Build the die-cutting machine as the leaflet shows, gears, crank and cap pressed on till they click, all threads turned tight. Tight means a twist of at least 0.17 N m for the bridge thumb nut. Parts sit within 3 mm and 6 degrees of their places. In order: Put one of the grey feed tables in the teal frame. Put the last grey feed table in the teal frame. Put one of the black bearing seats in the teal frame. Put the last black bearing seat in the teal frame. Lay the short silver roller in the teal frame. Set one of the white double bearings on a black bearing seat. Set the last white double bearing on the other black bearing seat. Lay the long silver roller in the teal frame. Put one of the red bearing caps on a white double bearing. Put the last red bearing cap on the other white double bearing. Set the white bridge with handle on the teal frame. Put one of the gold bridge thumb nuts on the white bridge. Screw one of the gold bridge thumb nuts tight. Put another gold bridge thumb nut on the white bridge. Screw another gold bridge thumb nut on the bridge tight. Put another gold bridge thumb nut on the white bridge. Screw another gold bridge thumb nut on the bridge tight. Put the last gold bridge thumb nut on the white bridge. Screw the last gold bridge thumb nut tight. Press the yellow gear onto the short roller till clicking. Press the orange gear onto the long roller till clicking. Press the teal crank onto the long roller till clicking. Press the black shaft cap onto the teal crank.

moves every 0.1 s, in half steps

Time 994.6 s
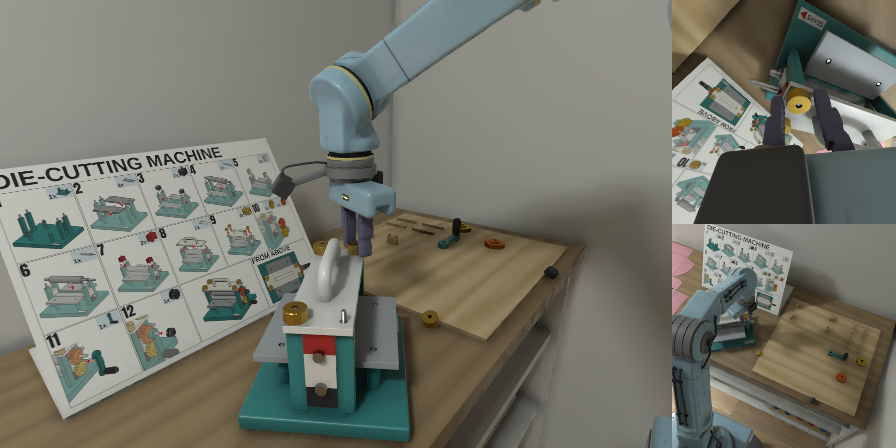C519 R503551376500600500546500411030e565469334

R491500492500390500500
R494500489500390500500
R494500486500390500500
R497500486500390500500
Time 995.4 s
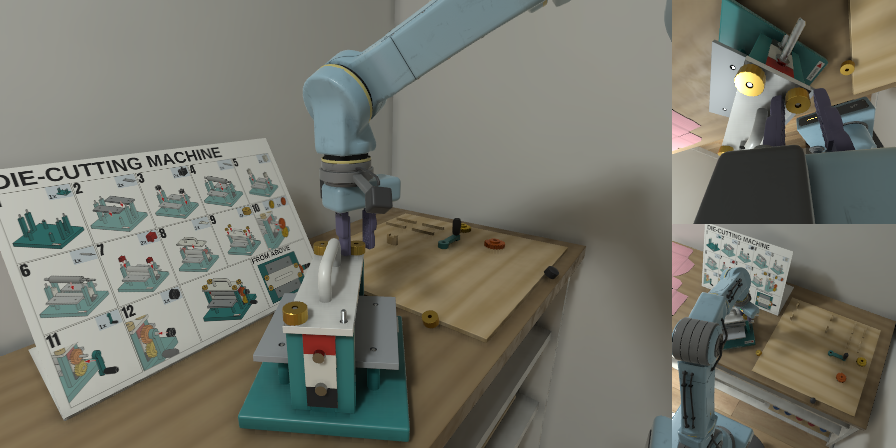C519 R502551371500600500578500563030e570469339

R510500493500394500500
R511500494500396500500
R513500496500396500500
R513500498500398500500
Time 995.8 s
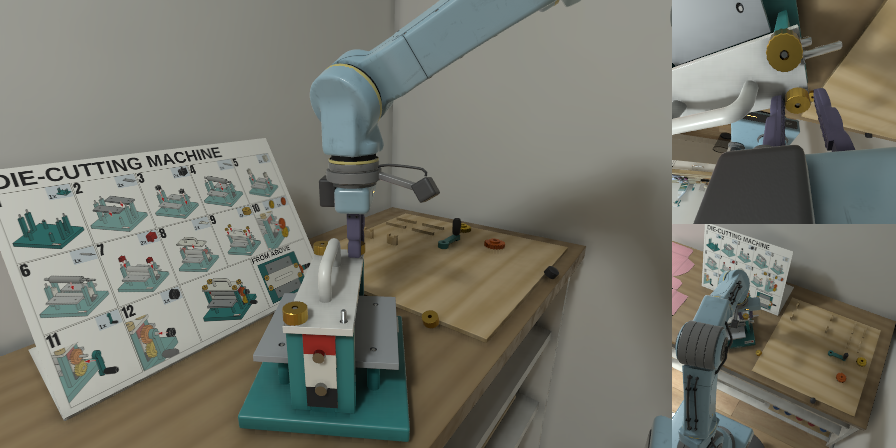C519 R504551369500600500509500600030e573468341

R513500501500398500500e519500521
R513500504500398500500
R511500508499398501500
R507500507499400501500
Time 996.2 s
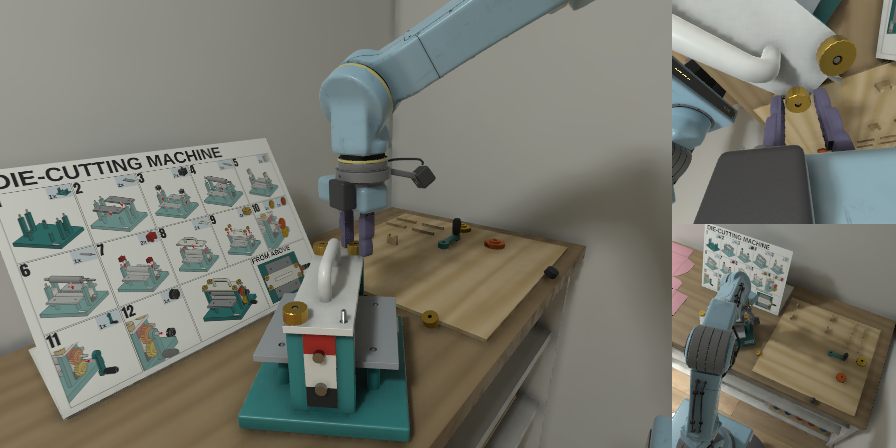C519 R507551370500600500435500576030e577468346

R507500510500400500500
R506500511500398500500
R503500511500402500500
R499500510500414500500
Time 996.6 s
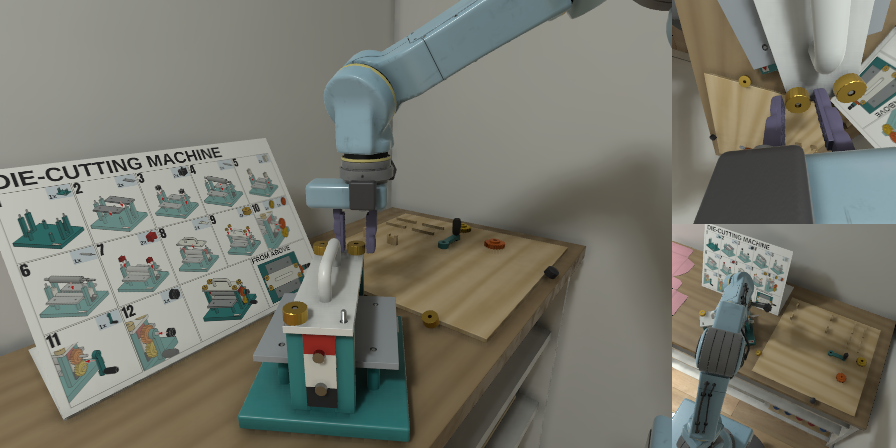C519 R508551373500600500401500511030e580469350

R496500507500432500500
R497500506499462501500
hold
R500500500500500500500
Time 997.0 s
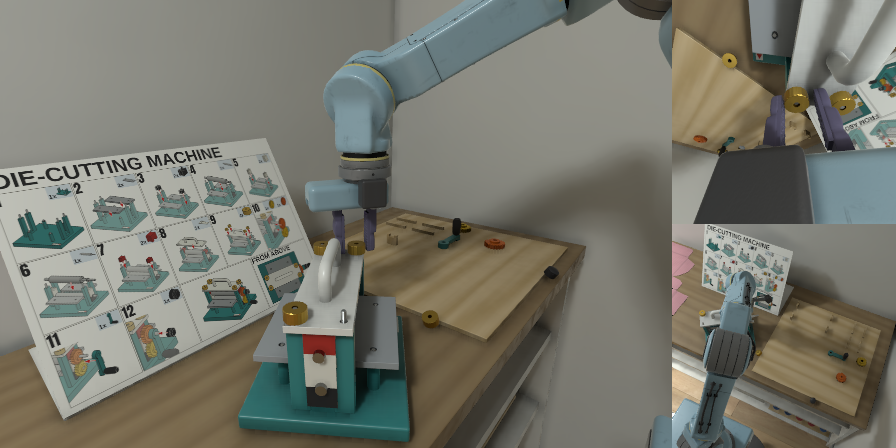C519 R508551374500600499402500478030e581470353

hold
R499500499500506500489
R500500497500528500500
R500500494500554500500
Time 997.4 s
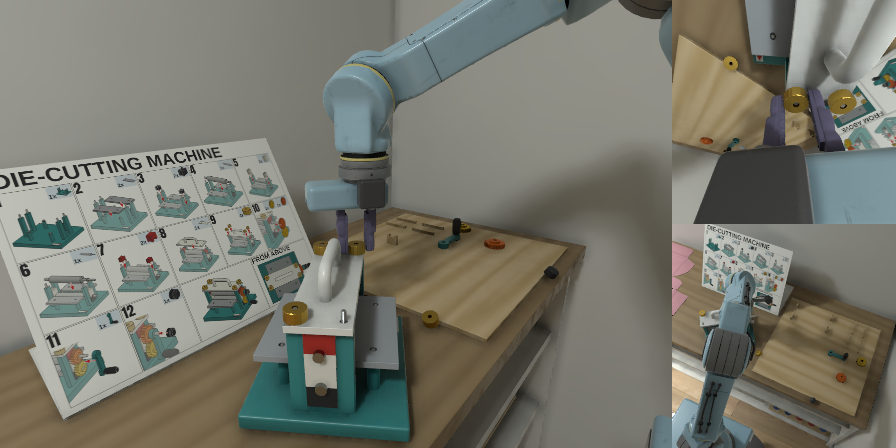C519 R507551374500600500401500488024e580470352

R497500492500578500500
R496500490500594500500
R496500490500600500493
R494500492500602500504
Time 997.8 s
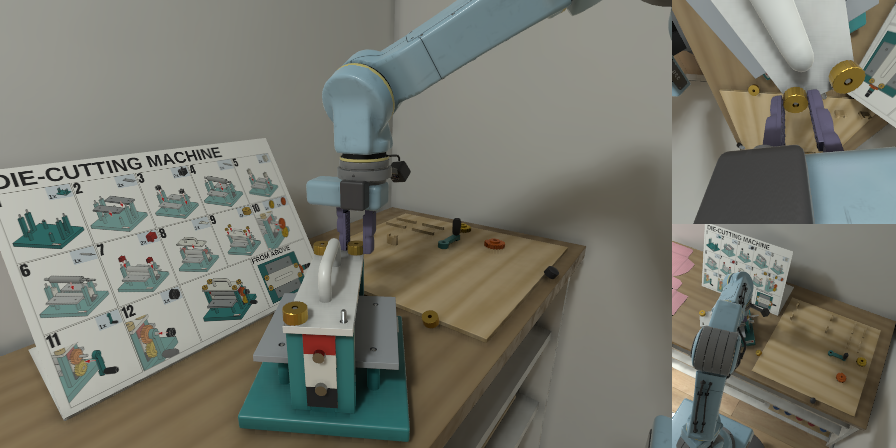C519 R507551372500600500415500552024e578468347

R491500494501602499500
R490500496501600499500
R489500497500600500500
R489500500500602500500
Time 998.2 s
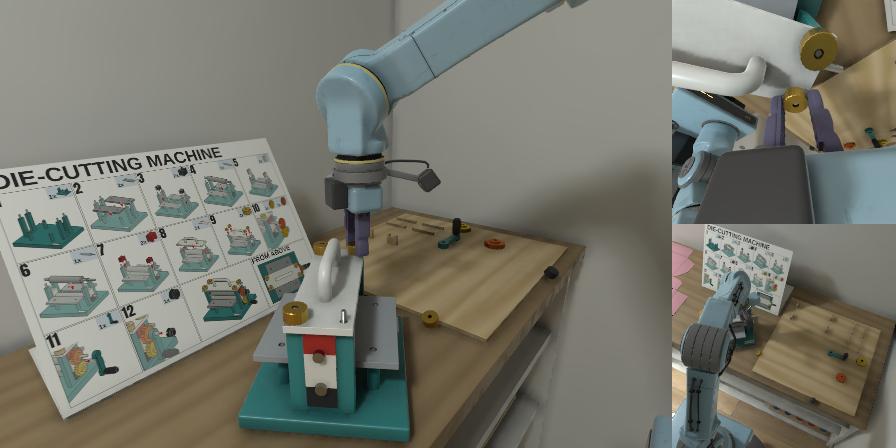C519 R505551370500600500476500597024e575468343

R487500502500602500500e487504493
R489500503500602500500
R489502506500606500500
R492502509500606500500
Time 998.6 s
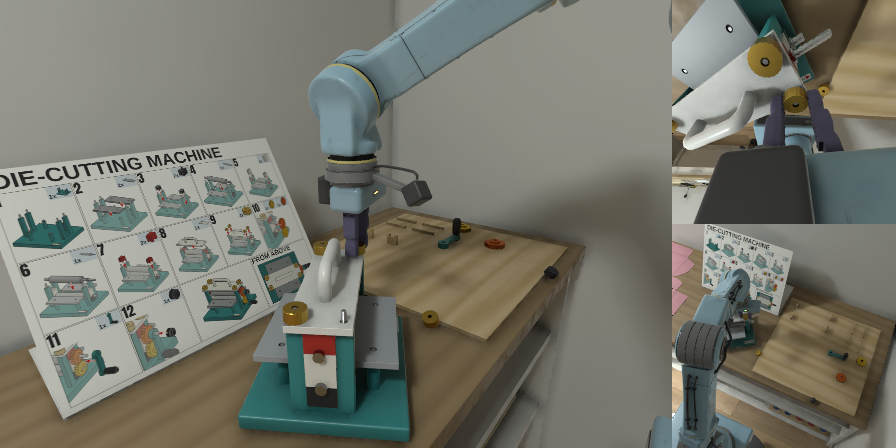C519 R503551370500600500553500585024e572468340

R493502510500606500500
R494502511500608500500
R496502513500606500500
R499502513500604500500
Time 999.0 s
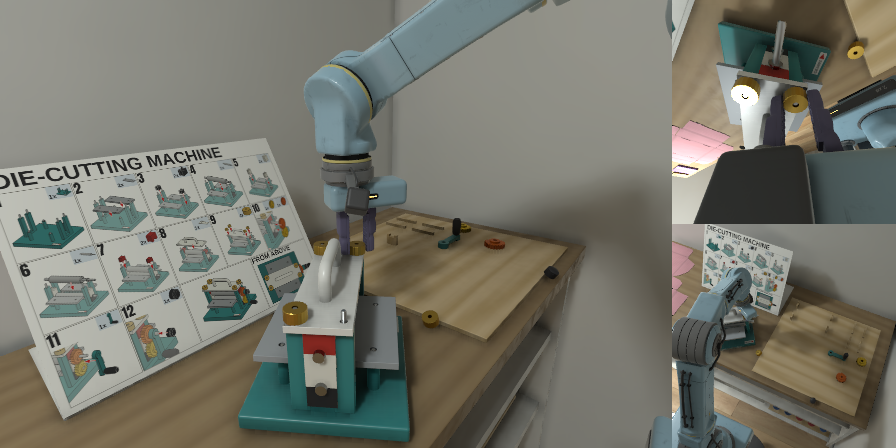C519 R502551372500600500598500520024e568469337

R502502513500606500500
R504502513500606500500
R507502513499606499500
R509502511499606499500
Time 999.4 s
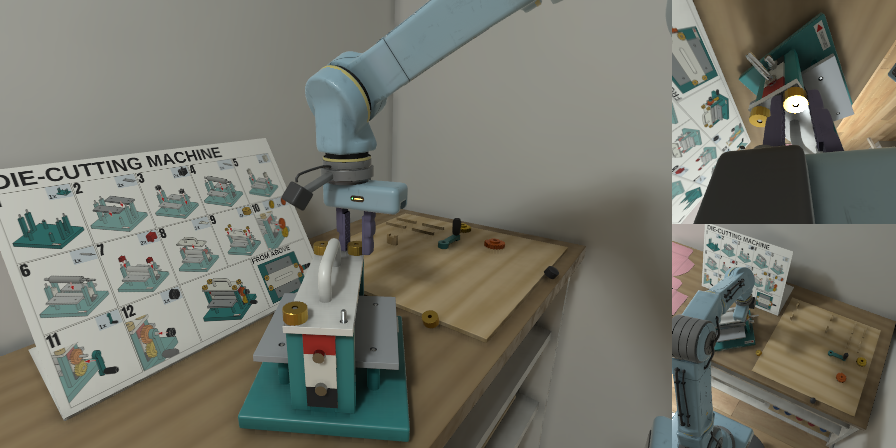C519 R502551374500600499582500443024e566469335

R511502508501606499500
R510502504501606499500
R510500504500606500500
R510500501500606500500
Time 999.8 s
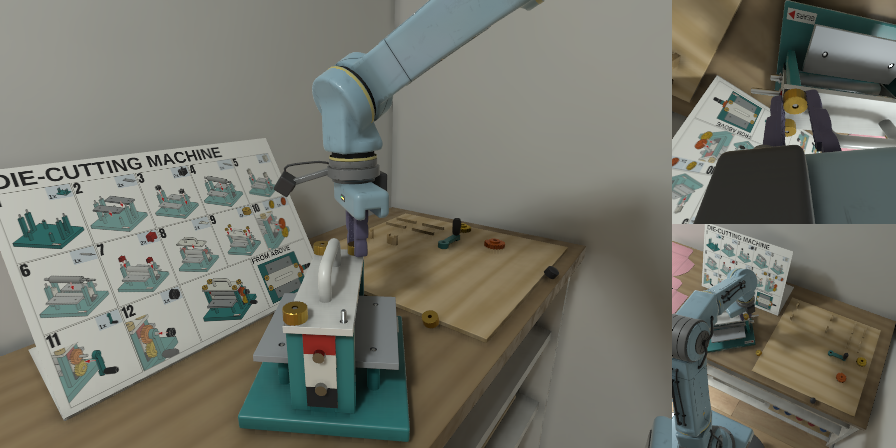C519 R504552376500600500525500403022e564469331

R508500500500598500500e498496487
R506500500500580500500
R504500501500544500510
R499500504500490500507
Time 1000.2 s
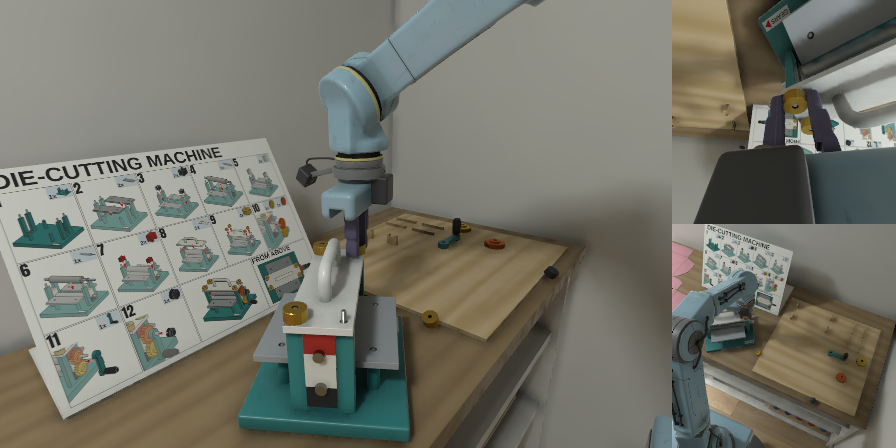C519 R506552375500600500459499409024e564468328

R494500506500444500500
R490500504500412500500
R487500504500398500500
R489502500500394500500
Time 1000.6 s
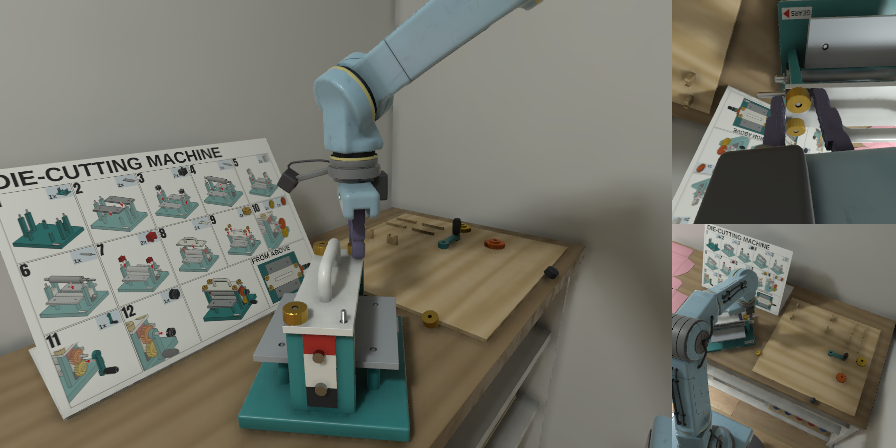C519 R504552377500600500516500401030e564469332

R489500494500392500500
R489500492500390500500
R490500490500390500500
R491500489500390500500
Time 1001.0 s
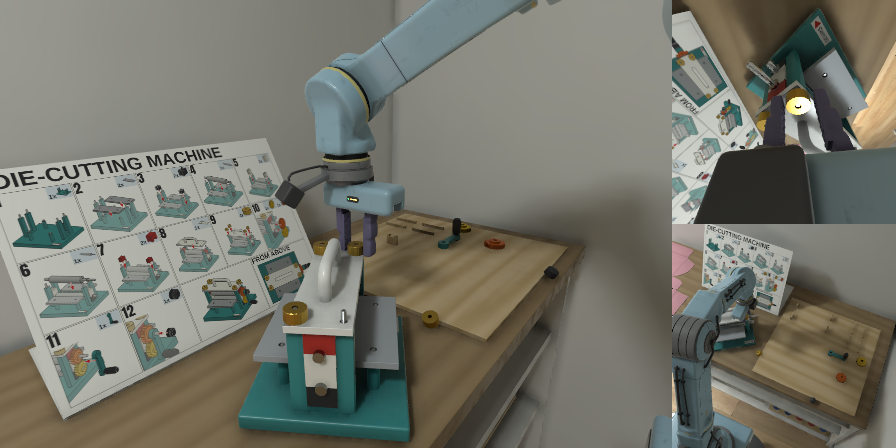C519 R502552375500600500584500446030e565469335

R496498487500390500500
R498500487500392500500
R501500487500390500500
R504500487500392500500
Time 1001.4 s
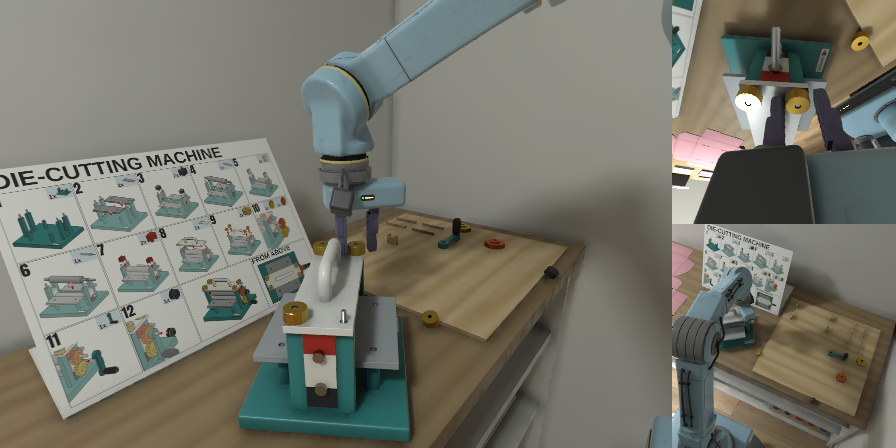C519 R501552372500600500596500527030e568469338

R507500487500394500500
R508500489500394500500
R508500491500396500500e520498517
R511500494500396500500
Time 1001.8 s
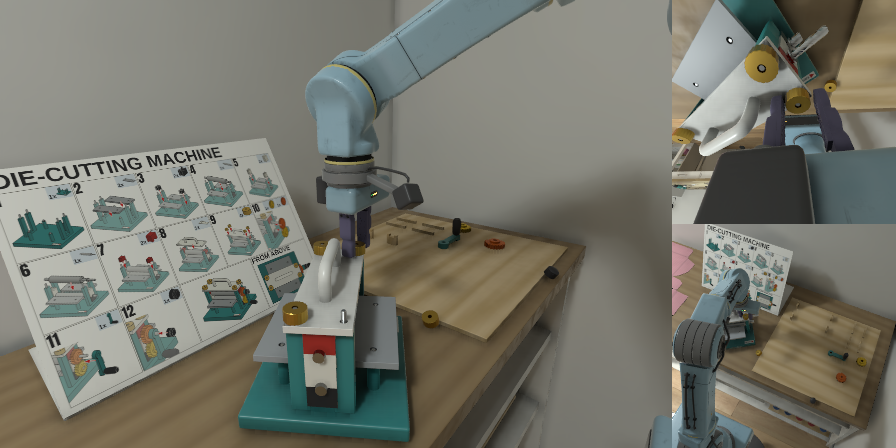C519 R503552370500600500547500588030e572468340

R514500497499396499500
R513500498500394500500
R513500501499396501500
R513500504499396501500
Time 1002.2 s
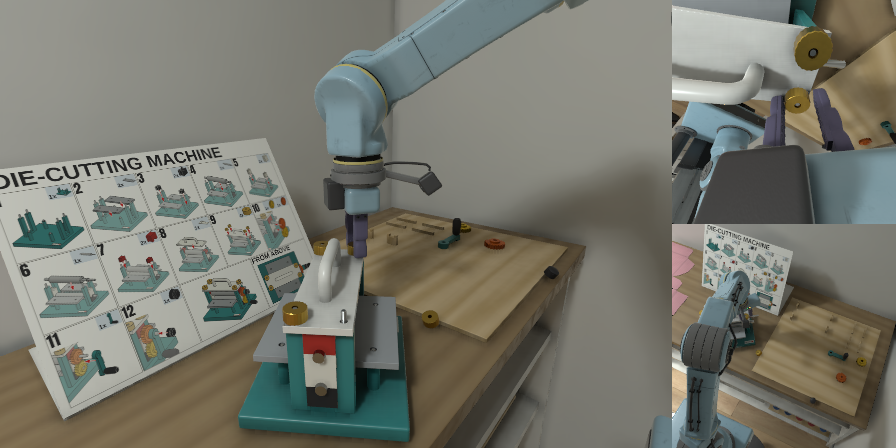C519 R506552370500600500469500595030e576468344

R510500507500398500500
R509500508500398500500
R507500510500400500500
R506500511500400500500
